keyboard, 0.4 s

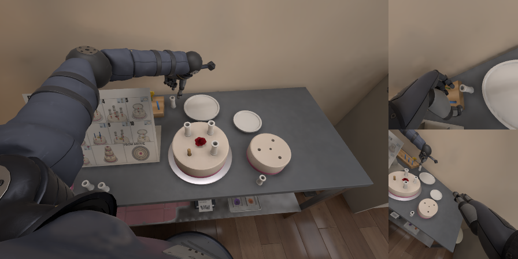R 405 248 171, -1 100 1, -16 -1 99, 29, tips 55 104 74, 27 143 97, 4 154 102, -18 145 98, -40 123 85. L -83 535 618, -21 97 -11, 45 0 -89, 30, tips 15 -16 124, 16 -78 126, 6 -44 74, -10 -40 66, -22 -39 59. Base. Head 25 53. Camera 663, 0 80 60, 100 0 0

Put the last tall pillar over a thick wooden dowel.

L> a22 f33 w29 q12 j1
